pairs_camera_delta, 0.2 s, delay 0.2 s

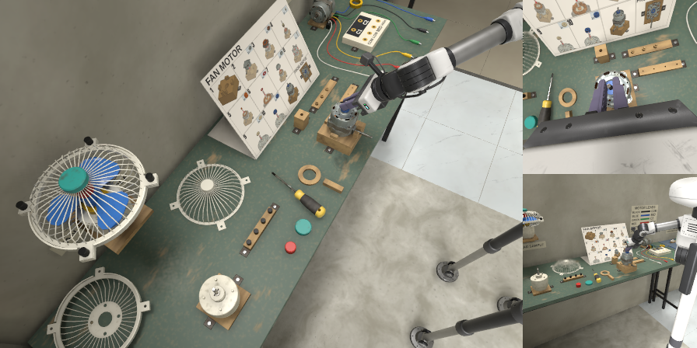R 239 -198 972, -48 11 87, 53 -75 39, 12. Base. Camera 913, -6 -50 -87

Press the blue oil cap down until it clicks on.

position x=+0 y=+3 z=+6 rotation rx=-0.6 ry=+0.7 rz=-0.3 | base forward=+0 left=+0 turn_left=+0.0
